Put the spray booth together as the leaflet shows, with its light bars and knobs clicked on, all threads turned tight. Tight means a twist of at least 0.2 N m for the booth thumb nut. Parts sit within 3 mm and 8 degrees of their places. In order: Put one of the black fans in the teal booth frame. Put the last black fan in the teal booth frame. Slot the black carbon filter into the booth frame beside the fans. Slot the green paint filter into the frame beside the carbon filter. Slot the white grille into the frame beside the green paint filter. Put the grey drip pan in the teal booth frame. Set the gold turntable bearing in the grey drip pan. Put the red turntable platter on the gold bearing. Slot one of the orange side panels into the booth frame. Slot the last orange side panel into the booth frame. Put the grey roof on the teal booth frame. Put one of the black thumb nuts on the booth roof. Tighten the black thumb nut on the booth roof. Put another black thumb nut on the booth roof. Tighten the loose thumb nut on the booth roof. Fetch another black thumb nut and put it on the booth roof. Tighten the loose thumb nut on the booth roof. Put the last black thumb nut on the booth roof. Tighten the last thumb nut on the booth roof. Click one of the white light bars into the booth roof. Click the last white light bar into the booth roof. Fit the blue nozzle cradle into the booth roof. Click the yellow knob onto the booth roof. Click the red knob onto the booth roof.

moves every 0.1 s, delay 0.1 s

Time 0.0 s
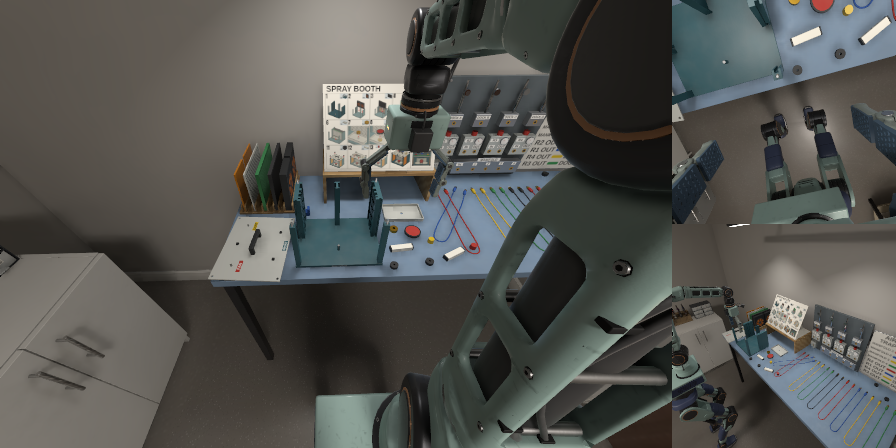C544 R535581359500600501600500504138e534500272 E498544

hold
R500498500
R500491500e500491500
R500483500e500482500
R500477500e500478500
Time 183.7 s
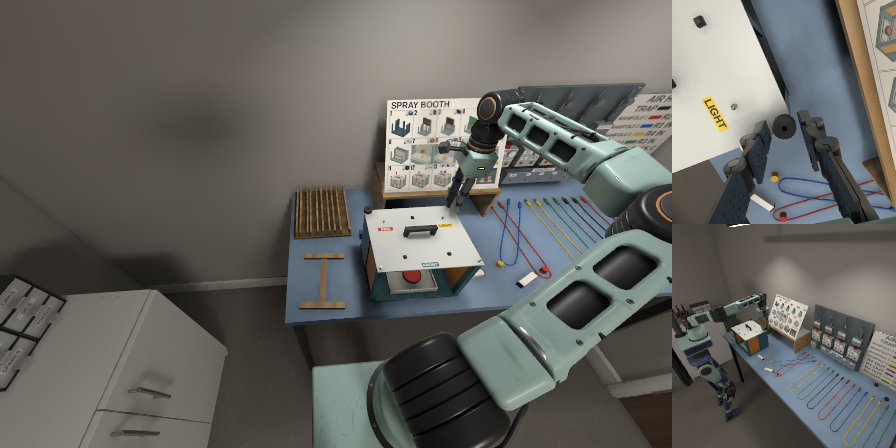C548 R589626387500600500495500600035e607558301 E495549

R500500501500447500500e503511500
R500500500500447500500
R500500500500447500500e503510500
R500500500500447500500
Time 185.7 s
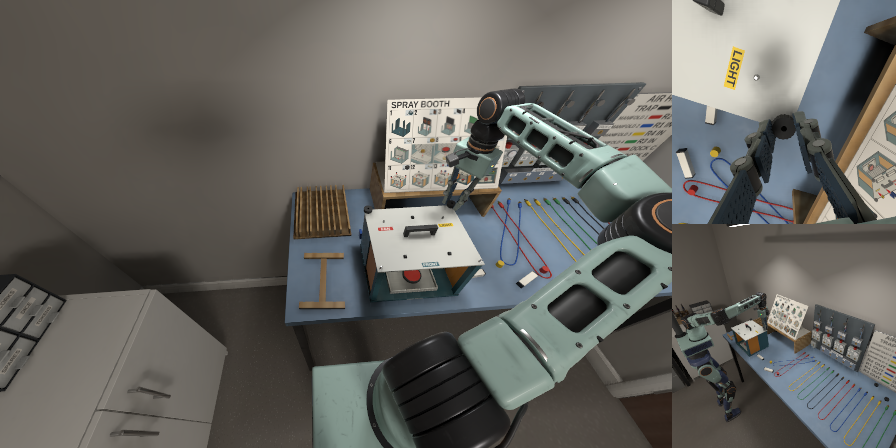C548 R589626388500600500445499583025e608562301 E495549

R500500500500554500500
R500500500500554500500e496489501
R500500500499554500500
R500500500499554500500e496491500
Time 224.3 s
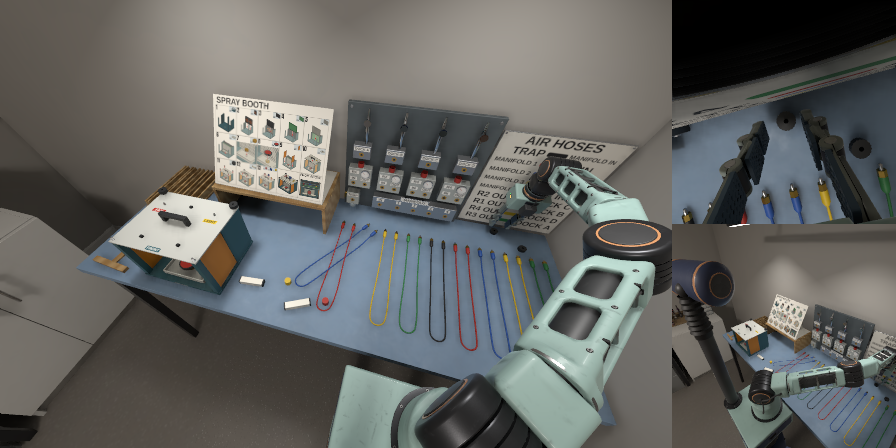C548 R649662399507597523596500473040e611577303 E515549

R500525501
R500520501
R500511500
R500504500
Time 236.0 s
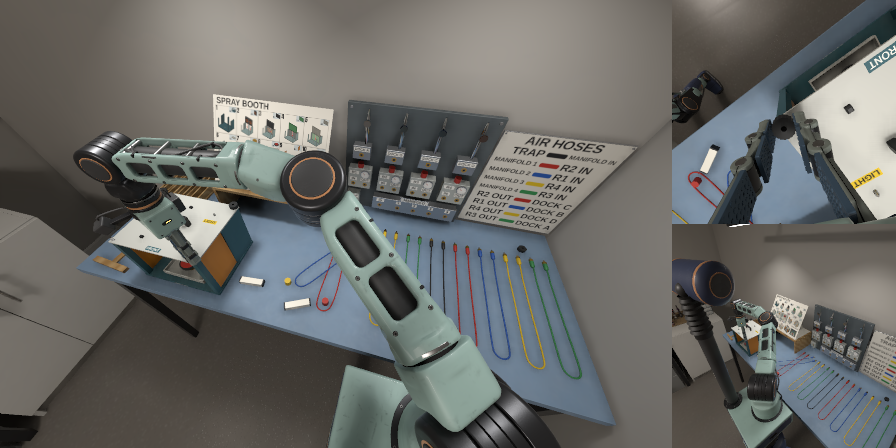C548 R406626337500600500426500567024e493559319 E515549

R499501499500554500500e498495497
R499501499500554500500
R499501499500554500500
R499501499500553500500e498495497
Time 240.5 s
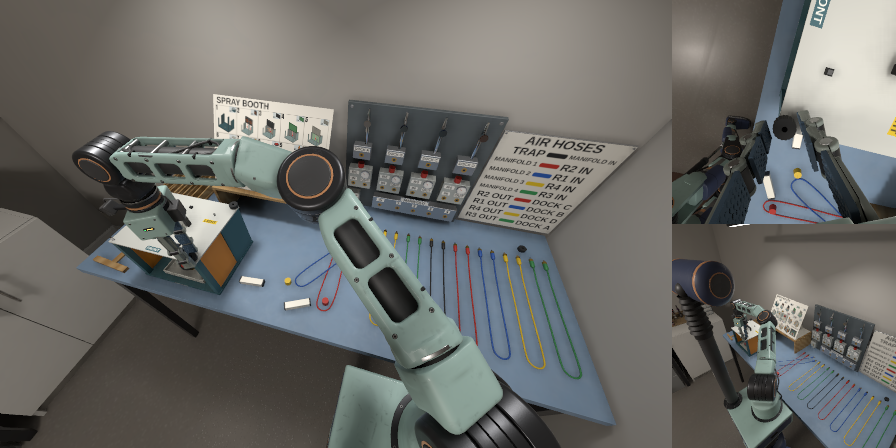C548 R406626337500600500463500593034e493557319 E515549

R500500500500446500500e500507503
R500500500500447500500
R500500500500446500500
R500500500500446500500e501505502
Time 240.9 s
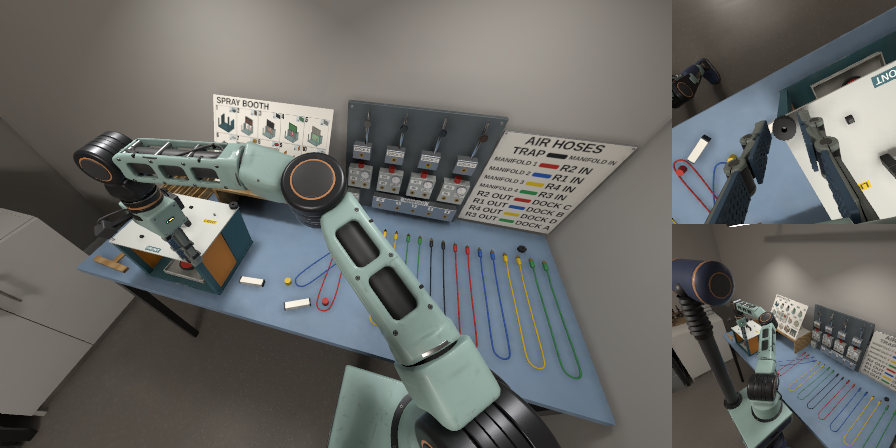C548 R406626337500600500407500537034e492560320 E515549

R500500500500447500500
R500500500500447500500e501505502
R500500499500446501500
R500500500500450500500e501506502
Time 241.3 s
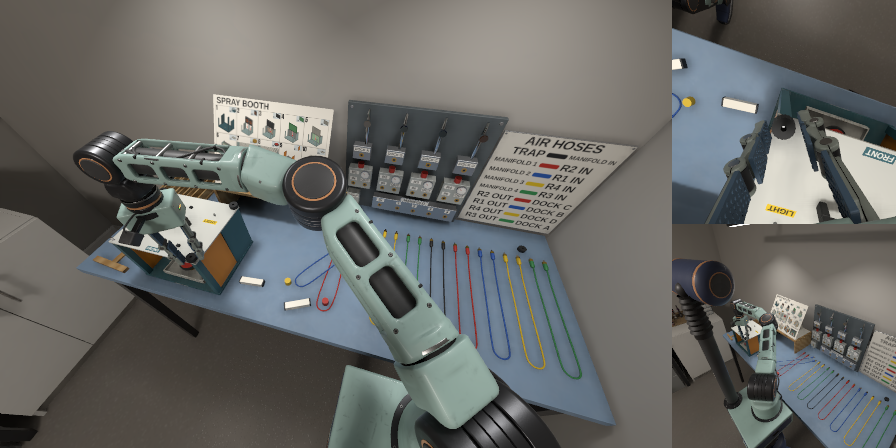C548 R406626337500600500410500457034e493562321 E515549

R500500501500469500500
R499500500500489500500
hold
hold
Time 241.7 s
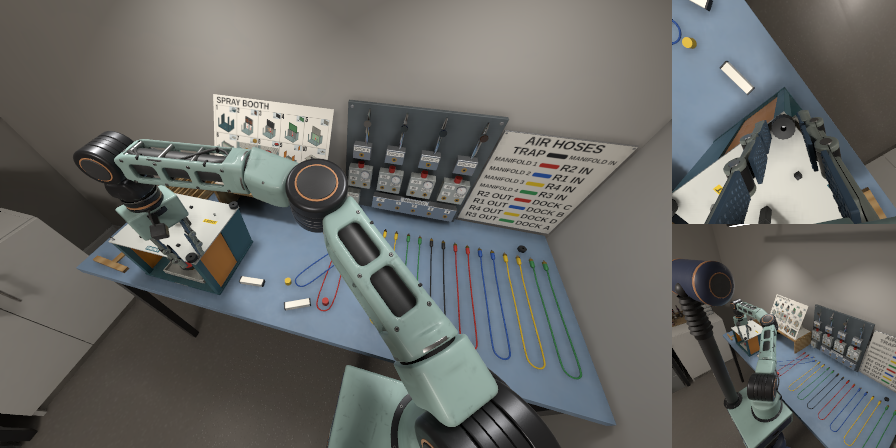C548 R406626337500600500440500420034e493563321 E515549

R500500500500501500478
R500500500500505500500
R501500500500523500500
R500500500500542500500
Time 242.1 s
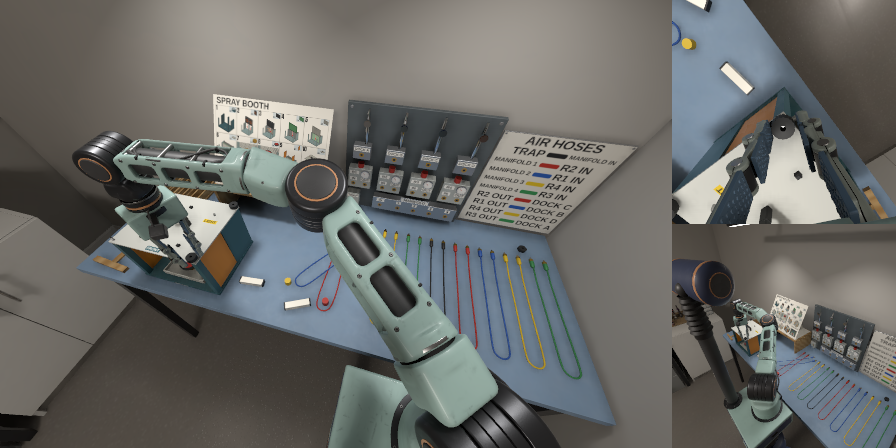C548 R406626337500600500437500422026e493563321 E515549

R500500499500551500500e500497499
R500500499500553500500
R500500499500554500500
R500500499500554500500e500497499
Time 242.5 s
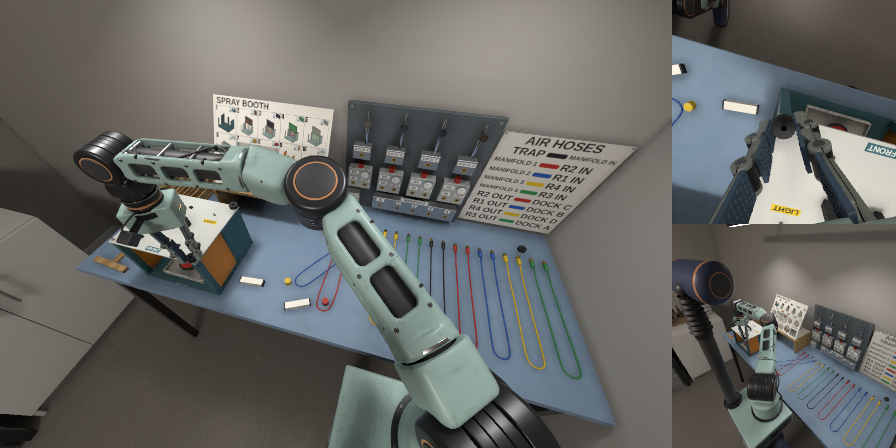C549 R406626337500600500402500482025e493561320 E515549

R500500499500554500500
R500500499500554500500
R499501499500553500500
R499501499500553500500e499495497
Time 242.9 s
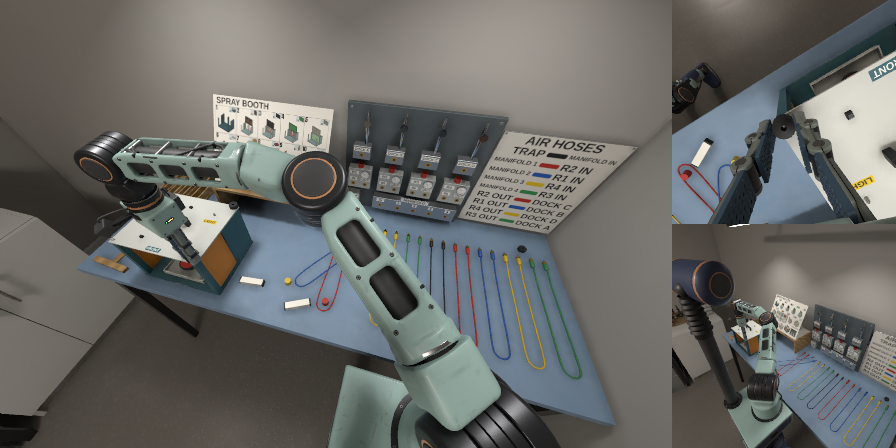C548 R406626337500600500420500559024e493559320 E515549

R499501499500554500500
R499501499500554500500e499494497
R499501499500554500500
R499501499500554500500e498495497
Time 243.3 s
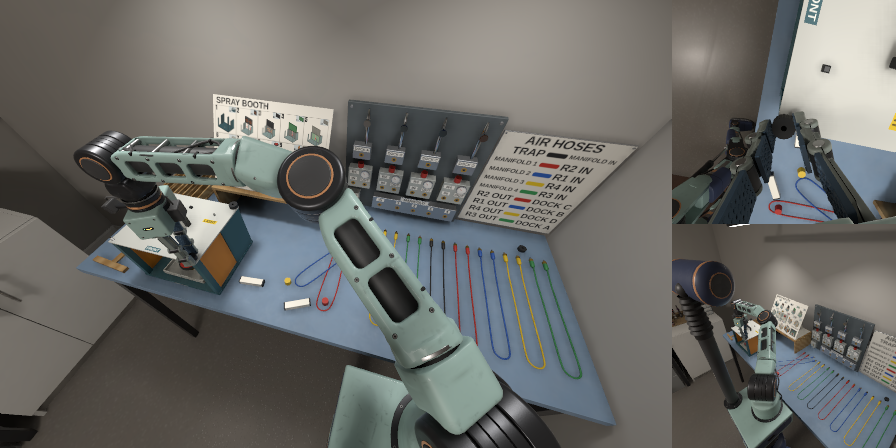C548 R406626337500600500488500599024e492556318 E515549

R499501500500553499500
R499501500500553499500
R499501500501554500500e499494497
R499501500501554500500
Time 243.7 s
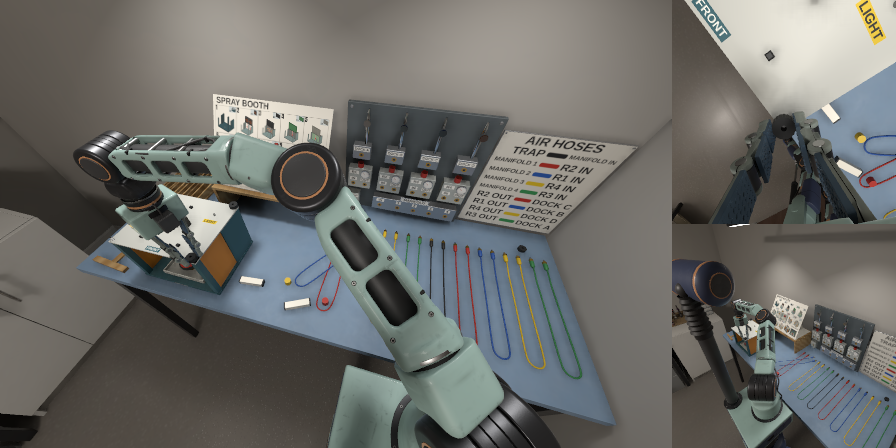C548 R406626337500600499564500577024e492553316 E515549

R500501500500553500500
R500501500500553500500e498494496
R500501500500554499500
R500501500500554499500
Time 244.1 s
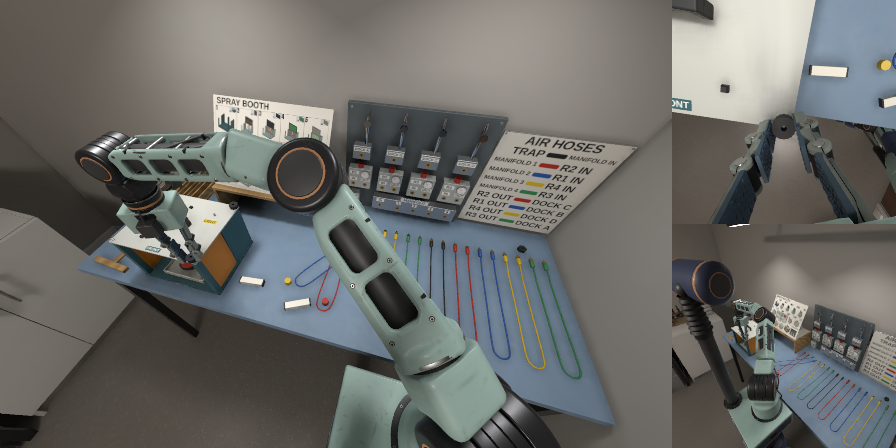C548 R406626337500600500600500507024e492550315 E515549

R500501500501554499500e497494494
R500501500500554499500
R500501500500554499500
R500501500500553499500
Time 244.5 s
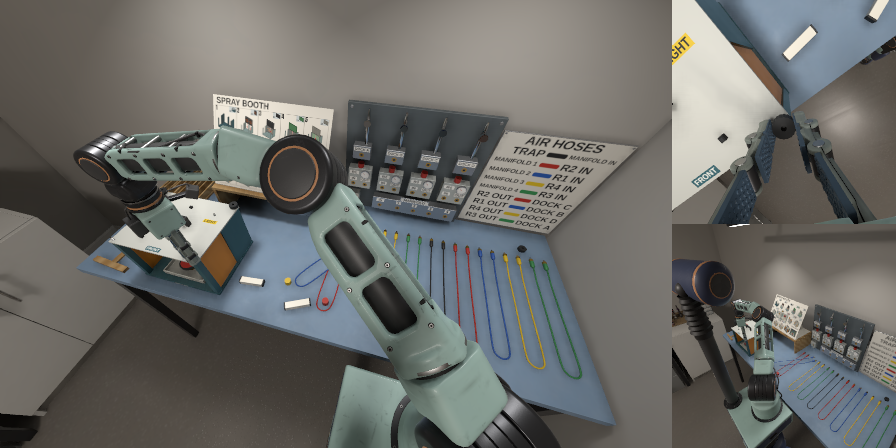C548 R406626337500600500573500431024e491547312 E515549

R500501500500554499500e497496494
R500501500500550499500
R500501500500530500500
R500501500500511500500
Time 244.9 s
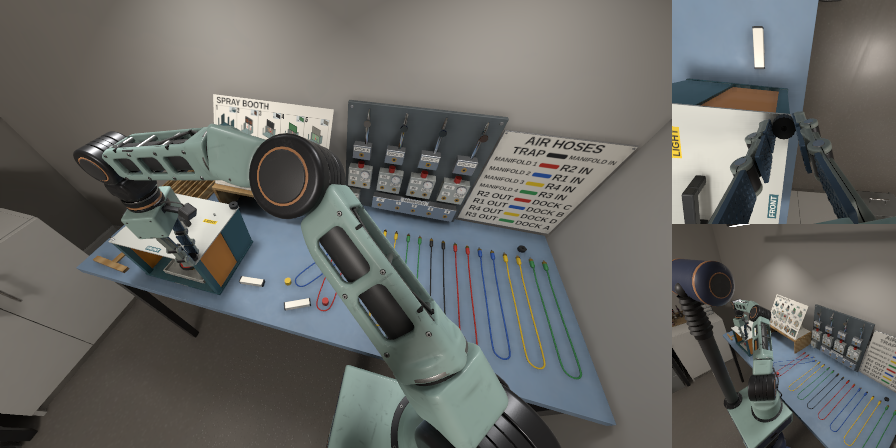C548 R406626337500600500502500400024e489545309 E515549

hold
hold
R500501500500499500510
R500501500500494500500
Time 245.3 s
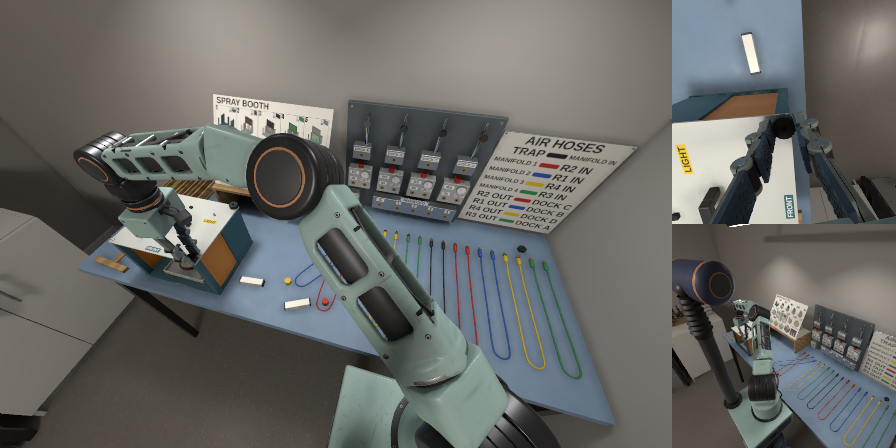C548 R406626337500600500492500400024e489544309 E515549

R500501500500476500500
R500500500500458500500e503506507
R500499500500449500500
R500499500500446500500
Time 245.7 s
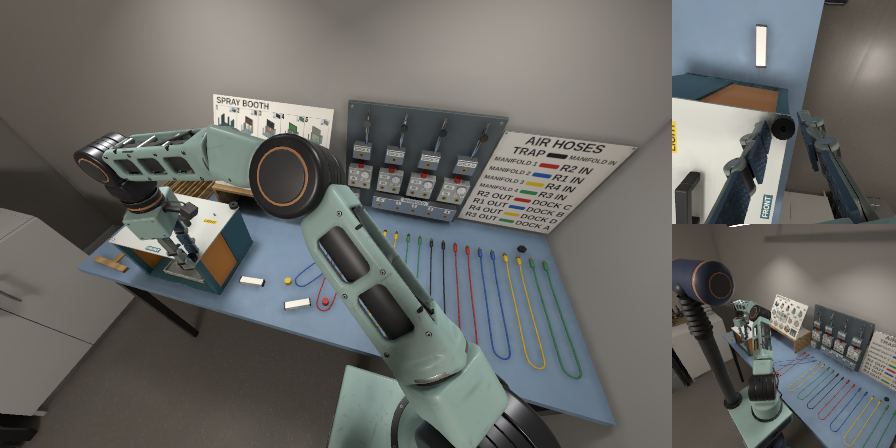C548 R406626337500600500526500404035e489545310 E515549

R500500500500446500500e503508507
R500500500499446500500
R500500501499447500500
R500500500500447500500
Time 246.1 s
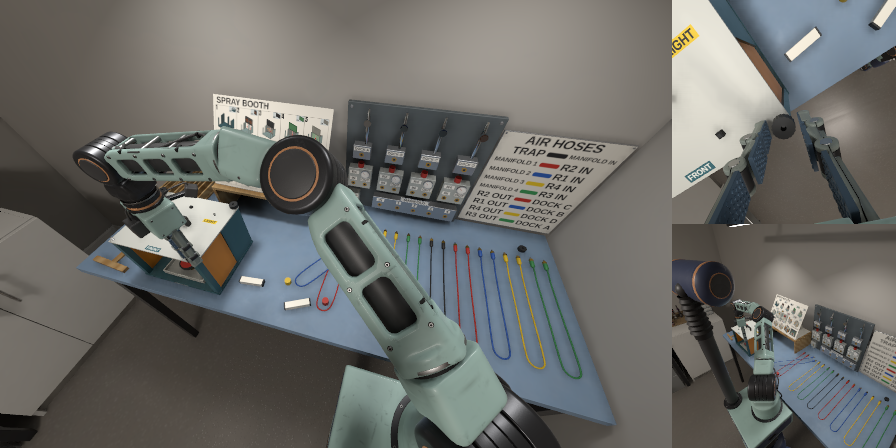C548 R406626337500600500589500454035e491548313 E515549

R500500500500446500500e502508507
R500500499500446500500
R500501500500446500500
R500500500500446500500e501508505
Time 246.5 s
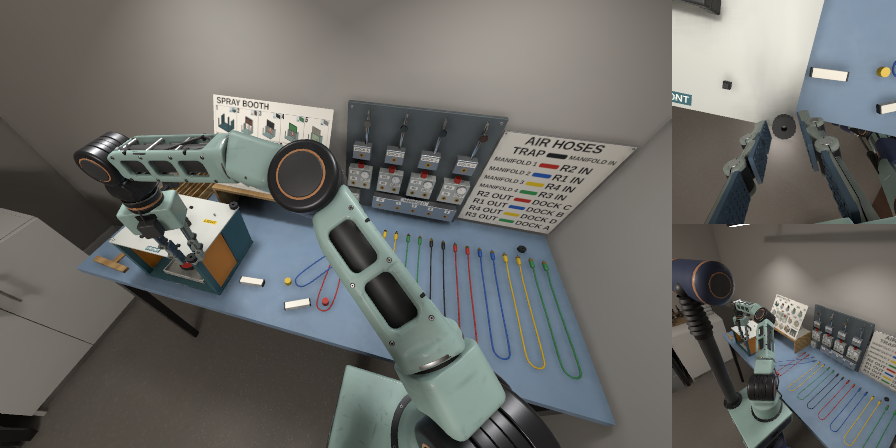C548 R406626337500600500594500533035e492551315 E515549

R500500500499447500500
R500501501499447500500
R500500500500447500500e501507504
R500500499500445500500
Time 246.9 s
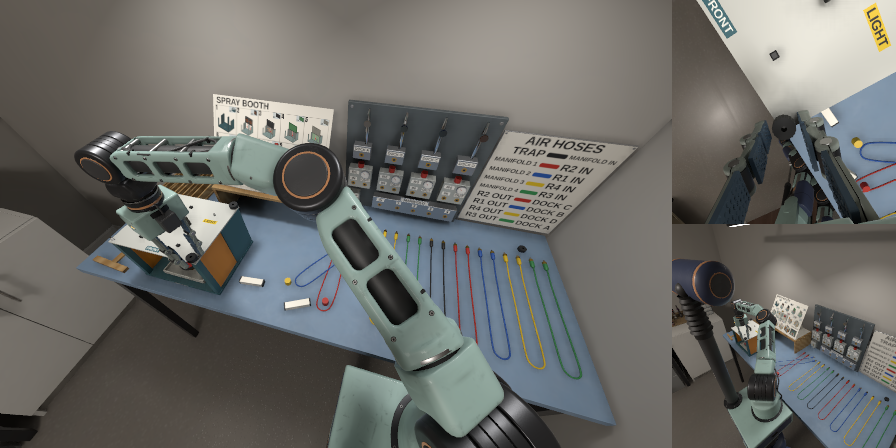C548 R406626337500600500541500591035e492554317 E515549

R500500500500446500500
R500500500500446500500e501508504
R500500500500446500500
R500501501500447500500
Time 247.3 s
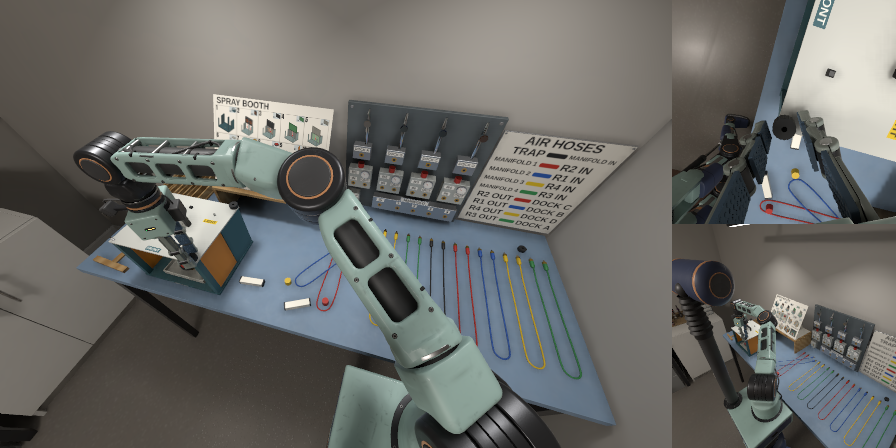C548 R406626337500600500461500592035e493557319 E515549

R500500500500446500500
R500500499500446500500e501507503
R500500500500446500500
R500500500500446500500
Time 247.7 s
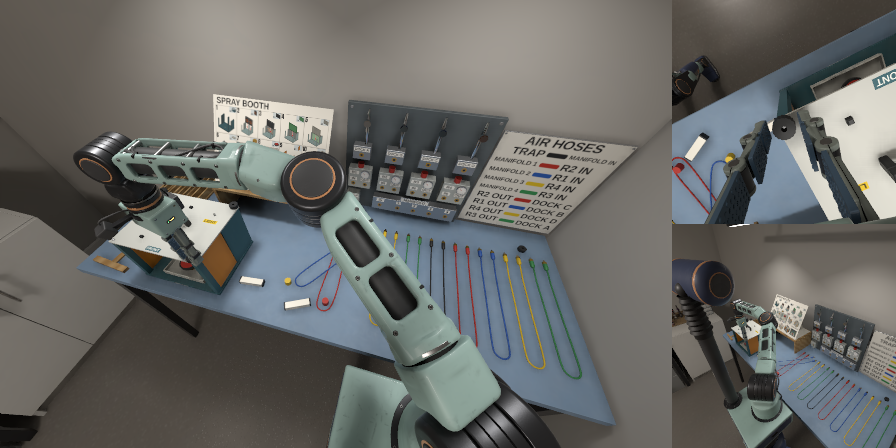C548 R406626337500600500406500534035e493560320 E515549

R499500500500446500500e500506502
R500500500499446500500
R500501500499446500500
R500500500500451500500e501505502
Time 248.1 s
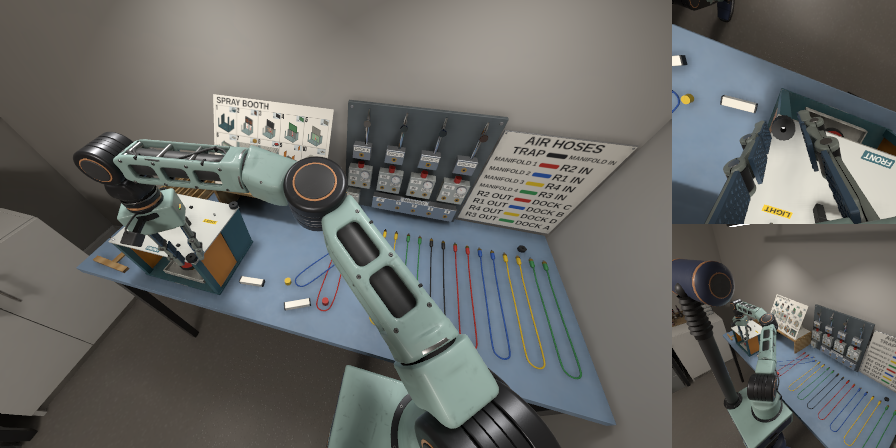C548 R406626337500600500411500454035e493562321 E515549

R500500499500469500500
R500500500500489500500
hold
hold
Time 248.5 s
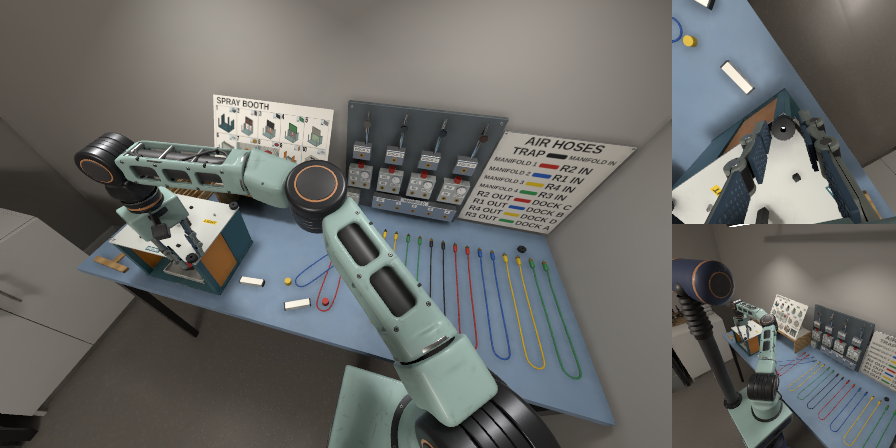C548 R406626337500600500442500418035e493564321 E515549

R500500500500501500478
R500500500500505500500
R500500500500523500500
R500500500500542500500e501497499
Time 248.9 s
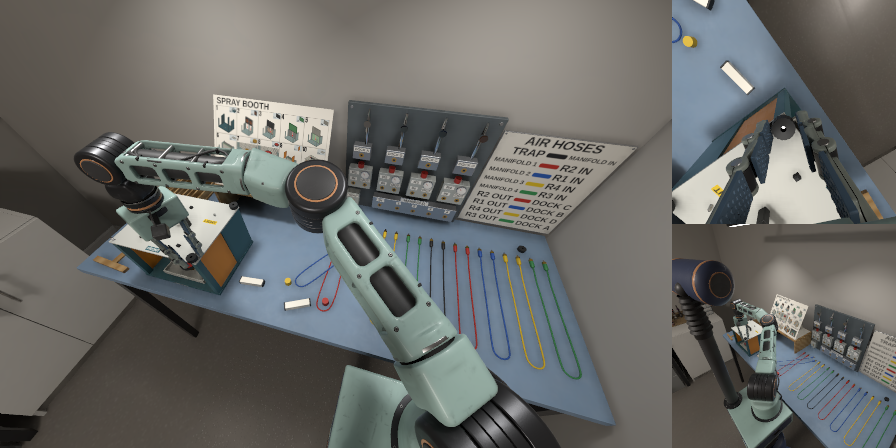C548 R406626337500600500440500420026e493564321 E515549

R500500500500551500500
R500500500500554500500e500497499
R500500499501555500500
R500500499501554500500
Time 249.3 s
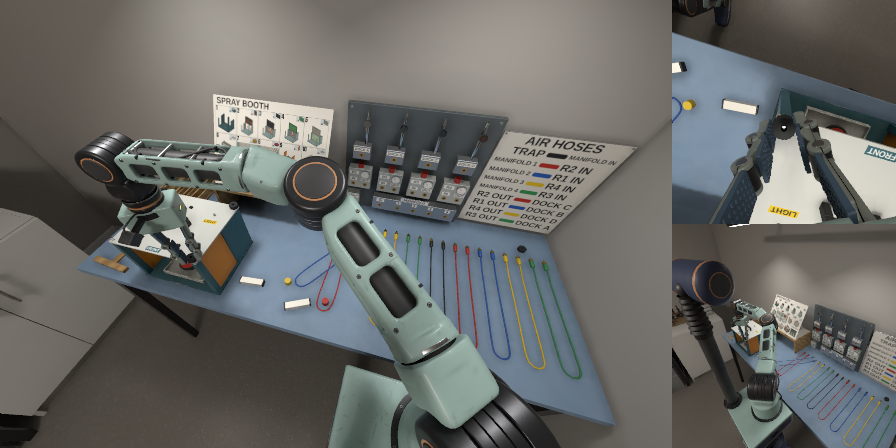C548 R406626337500600500402500480024e493562321 E515549

R500500500500554500500e499495498
R500500500500554500500
R500500500500554500500
R500500499500554500500e499495498
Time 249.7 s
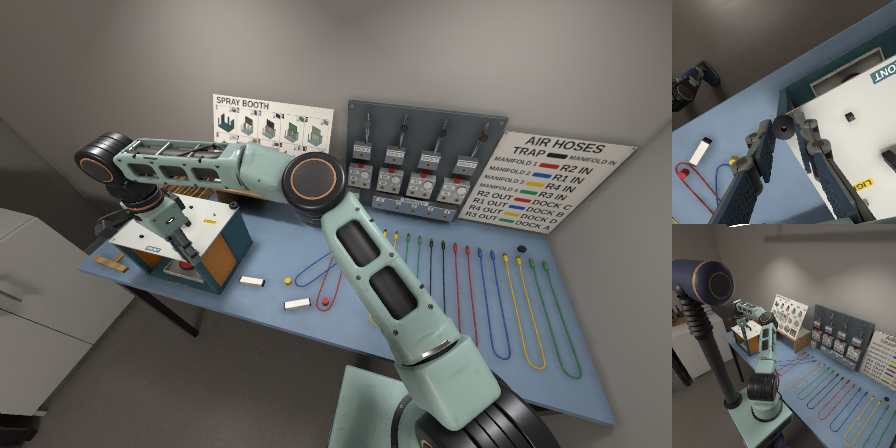C548 R406626337500600500418500558024e493559320 E515549

R500500499500554500500
R500500500500554500500
R500500500500553500500e498494497
R500500500500554499500
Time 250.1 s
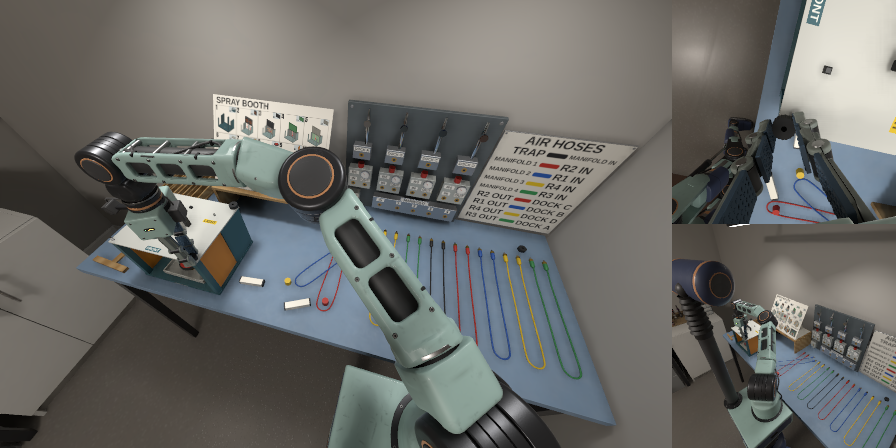C548 R406626337500600500486500599024e493556318 E515549

R500500500500554499500e498495496
R500500499500554500500
R500501499501554500500
R500501499501554499500e498495495
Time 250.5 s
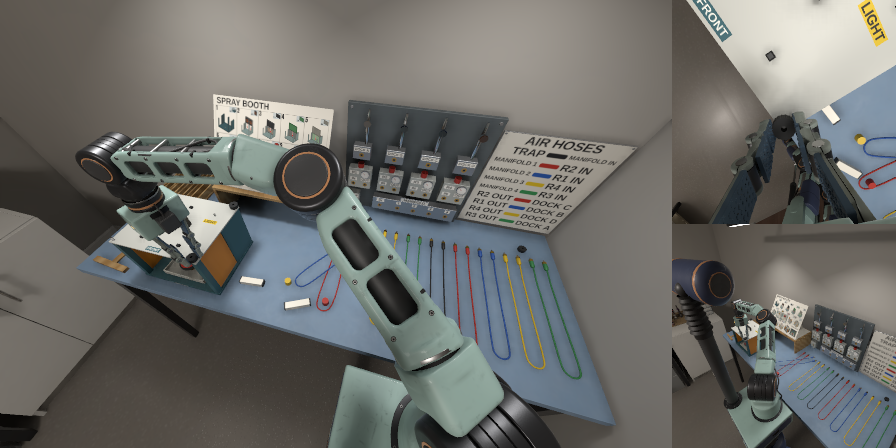C548 R406626337500600500563500578024e492553317 E515549

R500501500500554499500
R500501500500554500500
R500501500500553500500e498493495
R500501500500554499500
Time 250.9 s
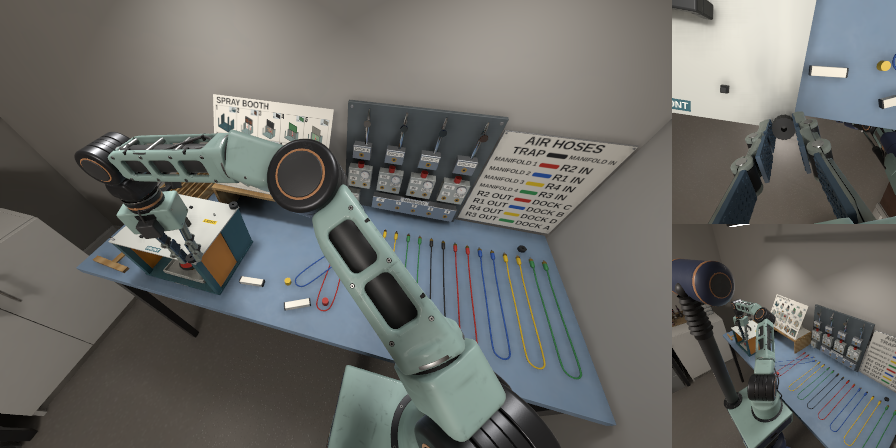C548 R406626337500600500600500507024e491550315 E515549

R500501499500554499500e497495495
R500501499501555499500
R500501500500554500500
R500501500500553500500e498495494
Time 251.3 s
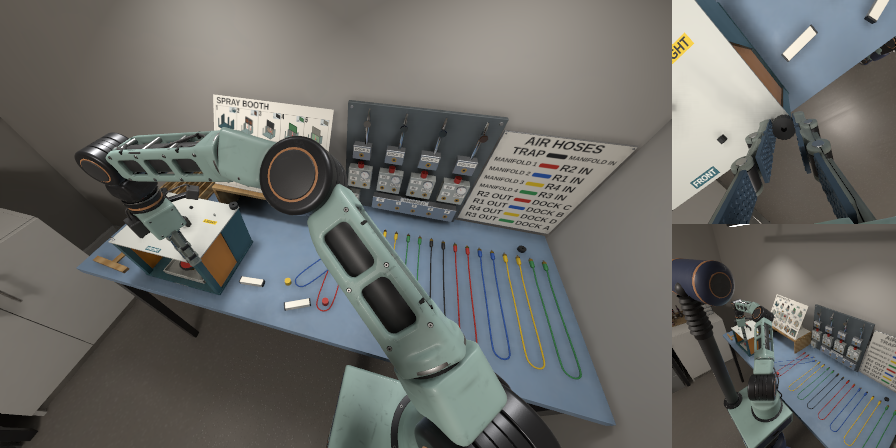C548 R406626337500600500573500431023e490548312 E515549

R500501500500554500500
R500501500500551499500
R500501500500531499500
R500501499500510500500
